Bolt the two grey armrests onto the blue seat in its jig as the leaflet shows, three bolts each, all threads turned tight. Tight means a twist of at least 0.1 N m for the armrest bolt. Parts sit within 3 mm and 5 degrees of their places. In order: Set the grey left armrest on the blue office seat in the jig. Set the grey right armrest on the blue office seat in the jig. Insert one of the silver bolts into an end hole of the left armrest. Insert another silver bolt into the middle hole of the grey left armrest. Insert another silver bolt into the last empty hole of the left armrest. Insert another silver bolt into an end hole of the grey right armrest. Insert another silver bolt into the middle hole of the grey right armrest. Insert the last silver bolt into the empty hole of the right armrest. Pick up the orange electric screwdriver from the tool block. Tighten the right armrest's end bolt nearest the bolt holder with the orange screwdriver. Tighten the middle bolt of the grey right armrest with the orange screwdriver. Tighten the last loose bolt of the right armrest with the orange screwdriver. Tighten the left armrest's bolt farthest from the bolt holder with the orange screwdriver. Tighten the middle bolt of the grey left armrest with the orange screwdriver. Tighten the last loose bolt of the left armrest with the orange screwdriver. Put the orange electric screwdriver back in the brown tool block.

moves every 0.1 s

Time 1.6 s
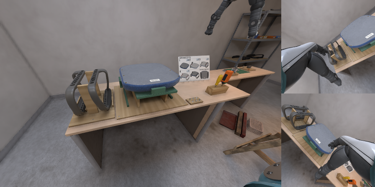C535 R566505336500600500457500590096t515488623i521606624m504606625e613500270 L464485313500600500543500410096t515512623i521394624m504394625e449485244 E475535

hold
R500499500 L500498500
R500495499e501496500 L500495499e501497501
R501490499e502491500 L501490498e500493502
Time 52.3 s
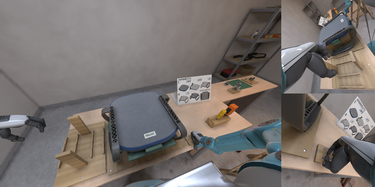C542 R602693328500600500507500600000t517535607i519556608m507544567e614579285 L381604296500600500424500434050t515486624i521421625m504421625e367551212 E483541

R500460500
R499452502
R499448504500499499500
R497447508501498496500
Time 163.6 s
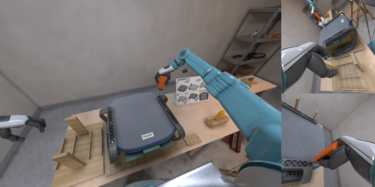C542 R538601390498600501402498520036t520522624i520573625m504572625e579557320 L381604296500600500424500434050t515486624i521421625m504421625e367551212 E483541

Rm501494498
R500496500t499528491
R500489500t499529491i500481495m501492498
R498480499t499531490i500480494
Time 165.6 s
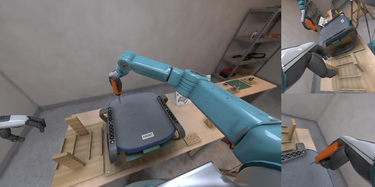C542 R460593365499600503424498565036t514523624i520573625m504574625e548556323 L381604296500600500424500434050t515486624i521421625m504421625e367551212 E483541

R452500484500509500500
R456501485501508500500t502532489
R469507490501505500500e470497491
R483512495501503500500
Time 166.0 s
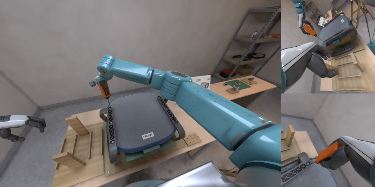C542 R444595360500600503431498573036t513523624i520573625m504574625e531554319 L381604296500600500424500434050t515486624i521421625m504421625e368551212 E483541

R494509498
R499503499
hold
hold
R499500499
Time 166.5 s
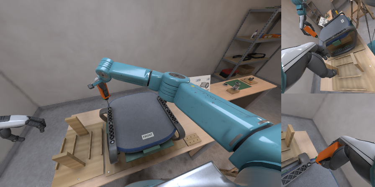C542 R443597359500600503432497573036t512523624i520573625m504574625e529555318 L381604296500600500424500434050t515486624i521421625m504421625e367551212 E483541

R498503498
R499505498
R500506499
R500510500
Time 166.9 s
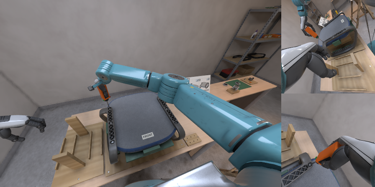C542 R442600359500600504432497573036t512523624i520573625m504575625e529556318 L381604296500600500424500434050t515486624i521421625m504421625e367551212 E483541

R500512500
R501512500
hold
hold
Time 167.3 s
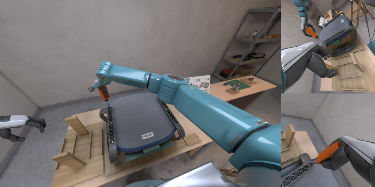C542 R442600359499600504432496573036t510523623i520572625m504575625e528557318 L381604296500600500424500434050t515486624i521421625m504421625e367551213 E483541

hold
hold
hold
hold
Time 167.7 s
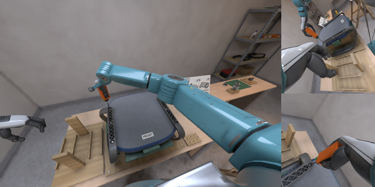C542 R442600359499600504432496573036t510523623i520572625m504575625e528557318 L381604296500600500424500434050t515486624i521421625m504421625e367551213 E483541

hold
hold
hold
hold
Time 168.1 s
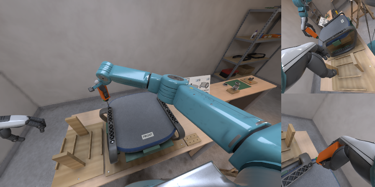C542 R442600359499600504432496573036t510523623i520572625m504575625e528557318 L381604296500600500424500434050t515486624i521421625m504421625e367551213 E483541

hold
Rt507531490m501487497
hold
hold
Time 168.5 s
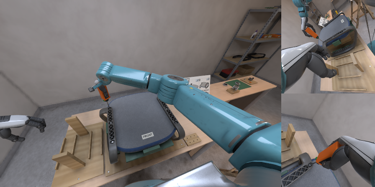C542 R442601359499600504432497573036t510523624i520572625m505575625e528557318 L381604296500600500424500434050t515486624i521421625m504421625e367551213 E483541

hold
hold
hold
hold
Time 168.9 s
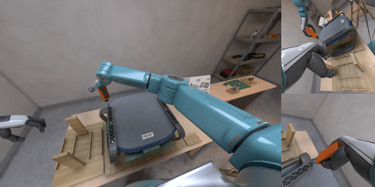C542 R442601359499600504432497573036t510523624i520572625m505575625e528558318 L381604296500600500424500434050t515486624i521421625m504421625e367551212 E483541

Rt507531489
hold
hold
hold
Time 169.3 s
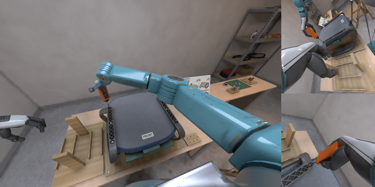C542 R442601359499600504432497573036t512523623i520572625m505575625e528558318 L381604296500600500424500434050t515486624i521421625m504421625e367551212 E483541

hold
R501506500
hold
R501505500
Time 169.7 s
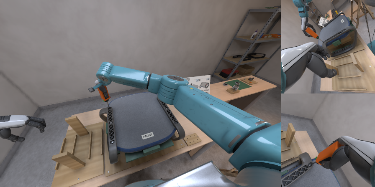C542 R442601359499600504432497573036t512523623i520572625m505574625e529558318 L381604296500600500424500434050t515486624i521421625m504421625e367551212 E483541

hold
hold
hold
hold
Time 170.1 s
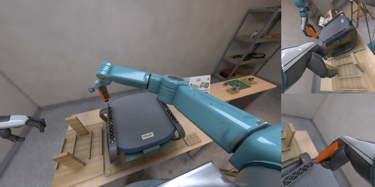C542 R442601359499600504432497573036t512523623i520572625m505574625e529558318 L381604296500600500424500434050t515486624i521421625m504421625e367551212 E483541

hold
hold
hold
hold
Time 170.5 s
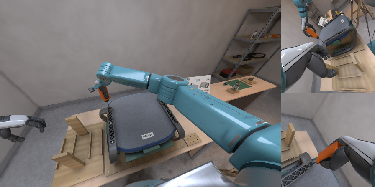C542 R442601359499600504432497573036t512523623i520572625m505574625e529558318 L381604296500600500424500434050t515486624i521421625m504421625e367551212 E483541

hold
hold
Rt507532490
hold
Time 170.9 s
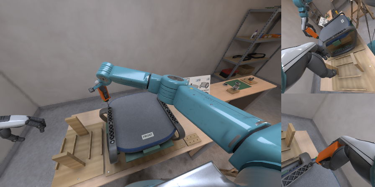C542 R442601359499600504432497573036t512522624i520572625m505574625e529558318 L381604296500600500424500434050t515486624i521421625m504421625e367551212 E483541

hold
hold
hold
hold
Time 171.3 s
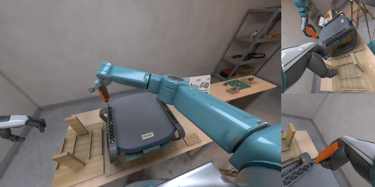C542 R442601359499600504431497573036t512522624i521572625m505574625e529558318 L381604296500600500424500434050t515486624i521421625m504421625e367551212 E483541

hold
hold
R501504500499501500500
hold
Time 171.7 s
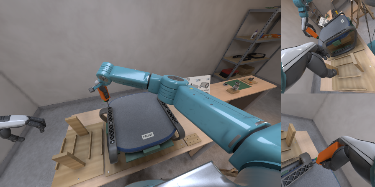C542 R442601359499600504431497572036t509522623i521572625m506575625e529558318 L381604296500600500424500434050t515486624i521421625m504421625e367551212 E483541

hold
R502501501500494499500t512532489m499487496
R502498501500487499500
R502498501500484500500t514532490i499481495
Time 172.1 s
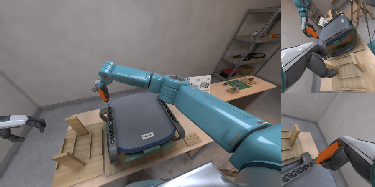C542 R442601359499600504422497562036t510522623i521572625m505575625e530558318 L381604296500600500424500434050t515486624i521421625m504421625e368551212 E483541

R502498500499484500500
R501498499500483500500
R500498499500483500500
R500497500500484500500
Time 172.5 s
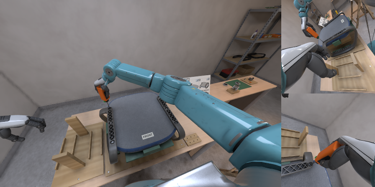C542 R442601359499600503410497543036t517522624i521573625m505573625e531558318 L381604296500600500424500434050t515486624i521421625m504421625e367551212 E483541

R500497500500485500500t503532489i499479494m500490497
R500498500500490500500
Rt500532489
hold
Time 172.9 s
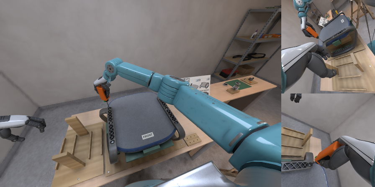C542 R442600359498600503404497529036t517522624i520573625m504573625e529558318 L381604296500600500424500434050t515486624i521421625m504421625e367551212 E483541

hold
R501489500500500500500
R501480497t501531489i500480494
R505479485500502500500e515492507
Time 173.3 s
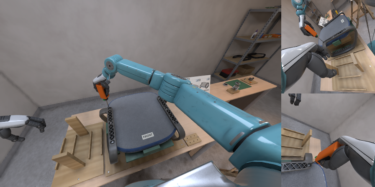C542 R443595357498600503405497530036t516522624i520573625m504573625e530556318 L381604296500600500424500434050t515486624i521421625m504421625e367551212 E483541

R509485471500505500500t500531490e526495510
R514493461500507500500
R515498455499508500500
R515501454499508500500
